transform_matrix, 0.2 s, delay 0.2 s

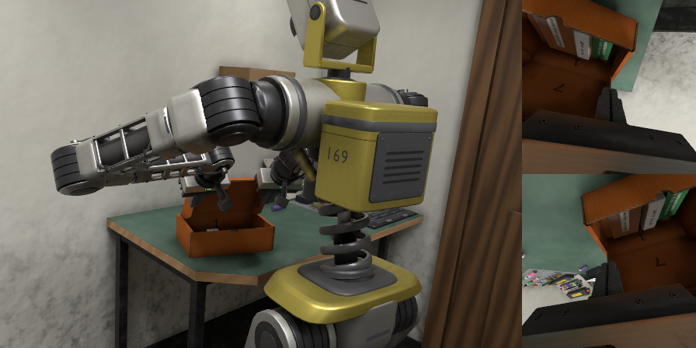R 380 -113 939, 69 -16 -70, 25 97 4, 2. L 418 84 939, 70 -12 -70, 12 99 -4, 2. Base. Camera -542 572 1257, 79 -57 -21, -57 -82 8
right matrix: -0.674 0.253 0.694 0.380 0.203 0.967 -0.155 -0.113 -0.710 0.037 -0.703 0.939; gripper: 0.002
left matrix: -0.700 0.119 0.704 0.418 0.053 0.992 -0.115 0.084 -0.712 -0.043 -0.701 0.939; gripper: 0.002
base: 0.000 0.000 0.000

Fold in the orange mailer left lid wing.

right matrix: -0.662 0.234 0.712 0.377 0.178 0.972 -0.154 -0.113 -0.728 0.024 -0.685 0.935; gripper: 0.000
left matrix: -0.682 0.142 0.718 0.416 0.075 0.989 -0.125 0.087 -0.728 -0.031 -0.685 0.935; gripper: 0.026
